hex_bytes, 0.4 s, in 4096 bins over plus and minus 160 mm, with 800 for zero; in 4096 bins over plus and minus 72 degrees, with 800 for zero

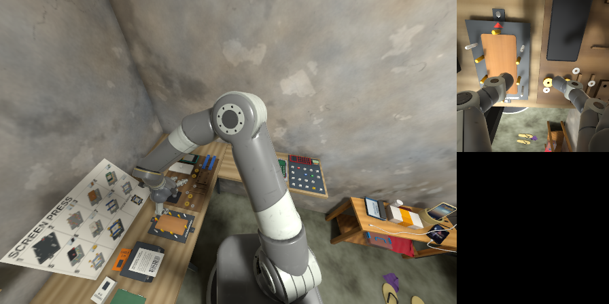R -285 719 320, -1 100 1, 23 -1 97, 59, tips 0 -42 176, 30 124 157, 0 40 178, -30 125 157. Base. Camera 831, 0 74 67, 100 0 0

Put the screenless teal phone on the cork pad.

92ECDC76F8007F57FC9B6800800800800800800800800800800800800800800800
